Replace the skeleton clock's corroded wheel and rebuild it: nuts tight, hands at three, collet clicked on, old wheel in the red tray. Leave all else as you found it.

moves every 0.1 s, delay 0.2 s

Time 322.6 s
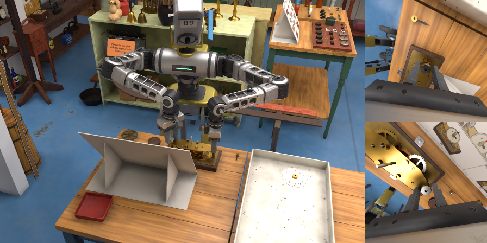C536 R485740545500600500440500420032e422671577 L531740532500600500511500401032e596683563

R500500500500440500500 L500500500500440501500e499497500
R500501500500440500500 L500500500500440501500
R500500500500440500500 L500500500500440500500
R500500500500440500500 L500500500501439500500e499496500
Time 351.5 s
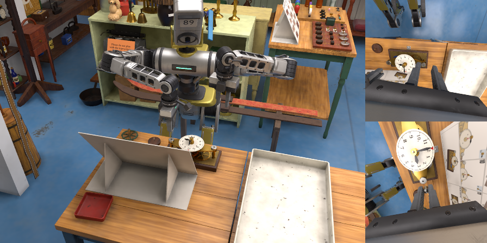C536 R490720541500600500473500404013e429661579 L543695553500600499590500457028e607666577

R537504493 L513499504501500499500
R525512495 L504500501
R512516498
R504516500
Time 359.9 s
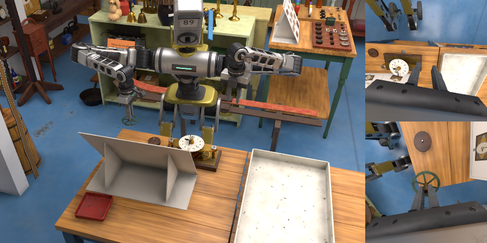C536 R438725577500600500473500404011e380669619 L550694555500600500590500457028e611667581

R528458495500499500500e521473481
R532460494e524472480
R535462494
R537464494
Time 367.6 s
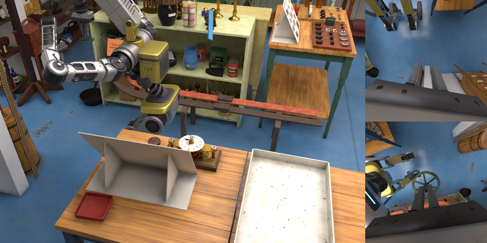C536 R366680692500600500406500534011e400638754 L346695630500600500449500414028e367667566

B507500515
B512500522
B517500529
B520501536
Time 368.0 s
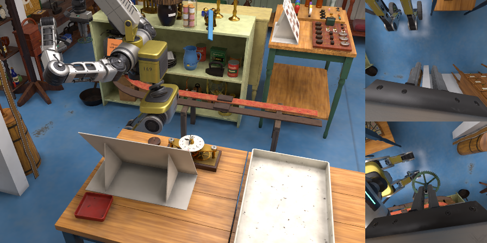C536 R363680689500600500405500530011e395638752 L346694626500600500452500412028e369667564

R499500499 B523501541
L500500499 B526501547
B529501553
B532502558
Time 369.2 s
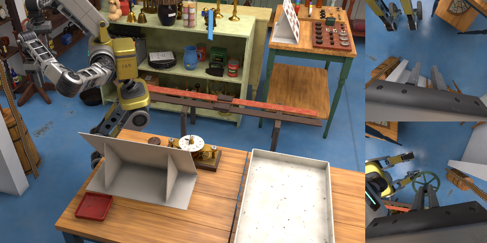C536 R321680644500600500403500477011e316638715 L339695582500600500505500400028e391667540

B546504584
B546503585
B546503585
B546503585
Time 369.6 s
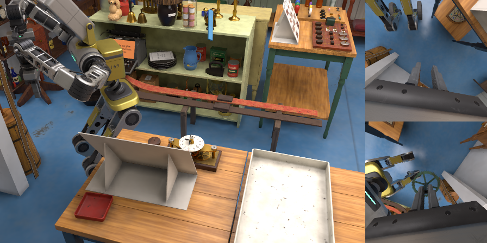C536 R312680617500600500412500453011e288638684 L345694561500600500530500404028e406667534

B545504583
B544504581
B542503579
B541503576
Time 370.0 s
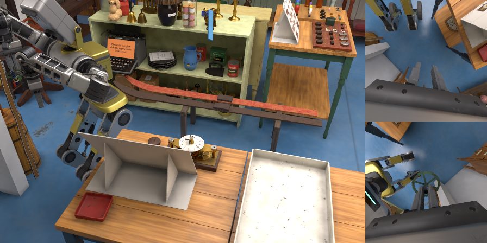C536 R309680589500600500426500432011e270638647 L355694543500600500552500415028e421667532

B539503573
B537502569
L500500500 B535502565
B533502560
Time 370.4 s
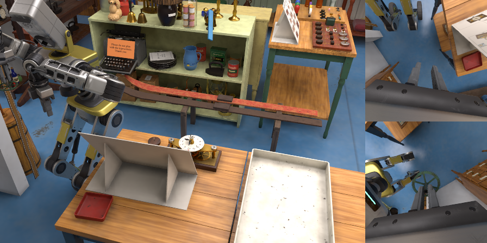C536 R313680564500600500443500418011e262638613 L368695529500600500570500429028e434667533

B530501555
L500500500 B527501550
B523501544
B520501538
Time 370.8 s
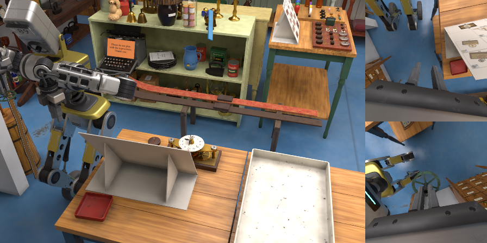C536 R319680546500600500458500409011e260638585 L379694521500600500581500441028e444667536

L500500500 B517500531
R499500501 B514500525
B510500518
B506500512
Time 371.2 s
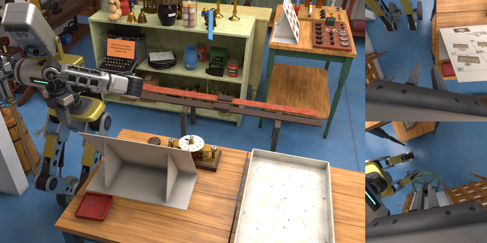C536 R324680536500600500467500406011e262638569 L386695517500600500586500450028e449667538

L499499500
B501500505
B500500510
L501501500 B500500519
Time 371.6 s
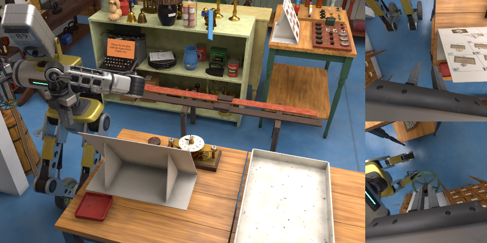C536 R325680534500600500469500405011e262638566 L388694516500600500588500452028e451667539

B500500528
B500500536
L501500500 B500500543
B500500550
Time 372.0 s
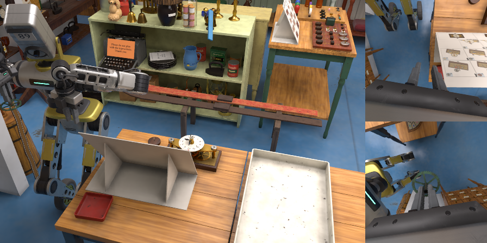C536 R332680533500600500477500403011e266638559 L395695520500600500591500459028e456667547

B500500557
B500500563
R501499500 B500500568
B500500573
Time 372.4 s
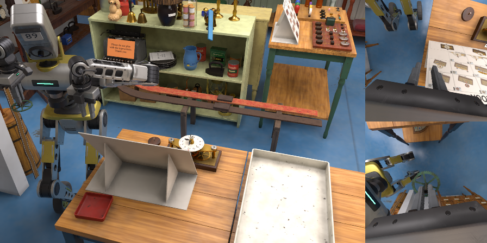C536 R345680531500600500493500400011e276638547 L410694529500600500597500475028e465667567

L500500501 B500500577
R500500500 B500500579
B500500581
B500500583
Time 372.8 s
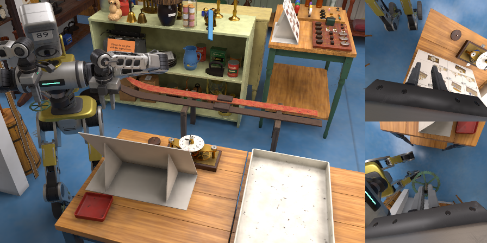C536 R363680533500600500516500401011e293638532 L427694546500600500600500497028e472667595

B500500583
B500500582
B500500581
B500500579
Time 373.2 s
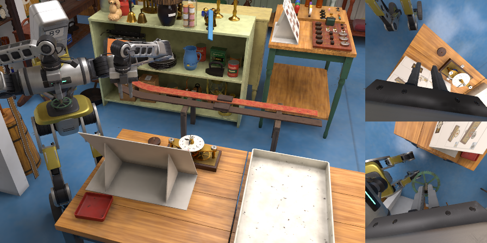C536 R382680539500600500540500408011e314638521 L441694568500600500598500522028e472667627

B500500576
B500500573
B500500568
B500500562
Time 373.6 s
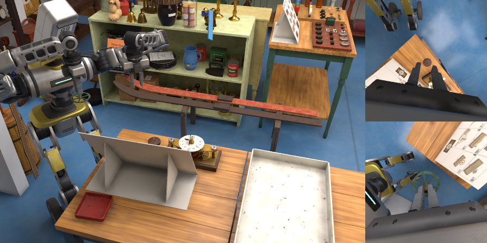C536 R398680550500600500560500420011e335638516 L448694591500600500590500544028e466667655

B500500556
B500500550
B500500543
L500500499 B500500535
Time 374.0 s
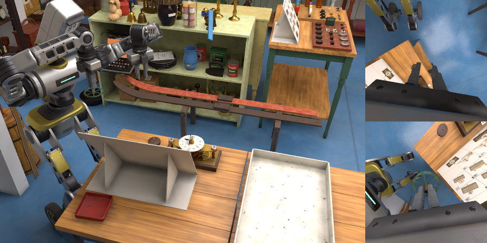C536 R408680559500600500573500432011e352638516 L450694609500600500581500559028e456667675

R499500499 B500500527
B500500518
B500500510
L500500499
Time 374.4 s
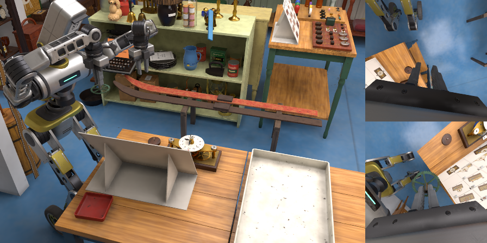C536 R412680565500600500579500438011e360638516 L450694617500600500576500565028e450667684

hold
hold
hold
R500499488500502500500
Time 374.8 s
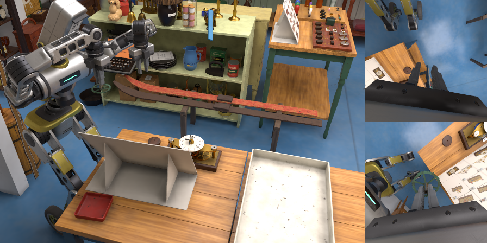C536 R412680565500600500579500439011e360638516 L450694618500600500575500566028e450667684

R500498474500503500500
R500497459500505500500
R501497450500506500500
R501497445500507500500
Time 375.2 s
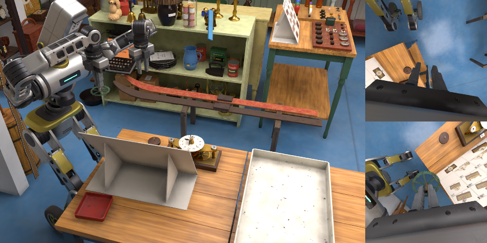C536 R412679555500600500576500435011e357641511 L450694618500600500575500566028e450667684

R500498444500507500500e483509483
R500498444499508500500
R501498445499508500500
R501499445500507500500e488503493
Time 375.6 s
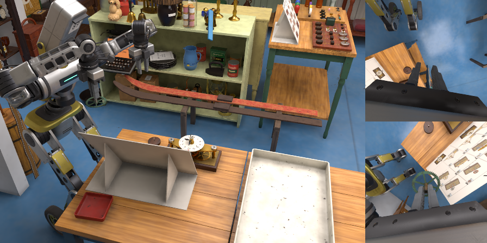C536 R413678531500600500569500427011e350645503 L450694618500600500575500566028e450667684

R501500445500507500500e489500496
R501499445499507500500
R501501445499507500500
R501503444499507500500
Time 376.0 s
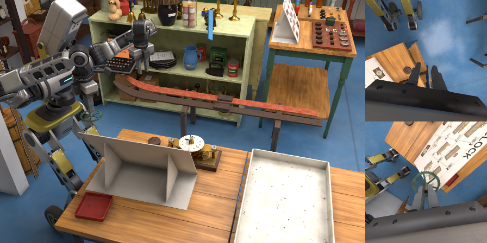C536 R414678507500600501560501420011e346647500 L450694618500600500575500566028e450667684

R501504445499507500500
R501507446499507500500
R501511448500507500500
R502517455500506499500
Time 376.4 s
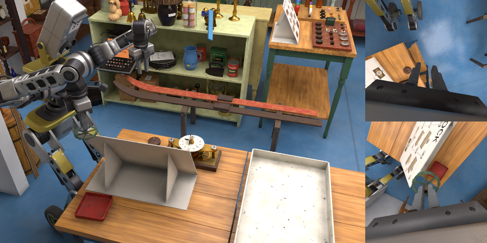C536 R414680483500600500551500414011e349651499 L450694618500600500575500566028e450667684

R502525466499504499500
R501537482
R501547494499501500500e488516487
R501552499e488517487
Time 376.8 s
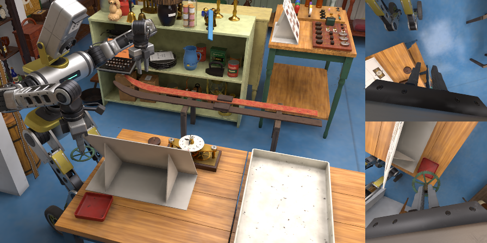C536 R415691468500600500546500411011e351658496 L450694618500600500575500566028e450667684

R501552501e489518488
R500552501e491520489
R500552500e493523490
R500552500
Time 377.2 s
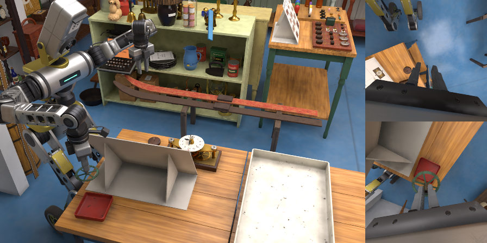C536 R415714468500600500545500411011e347665491 L450694618500600500575500566028e450667684

R500550500
R500543500
R500535500
R500524500
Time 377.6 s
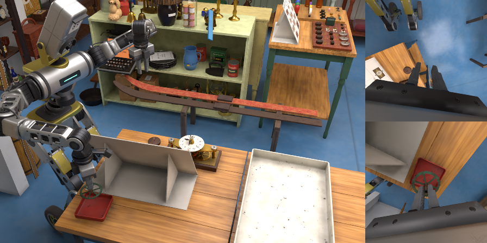C536 R415735468500600500545500411011e345675488 L450694618500600500575500566028e450667684

R500515500
R500507500
hold
hold
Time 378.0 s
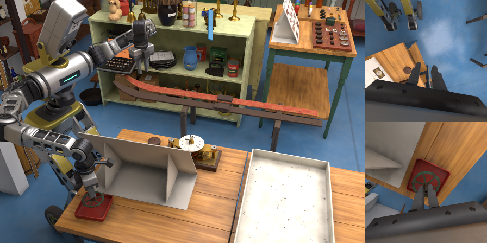C536 R415743468500600500545500411011e346678487 L450694618500600500575500566028e450667684

hold
R500506498
R500514496
R500520497
R501520499
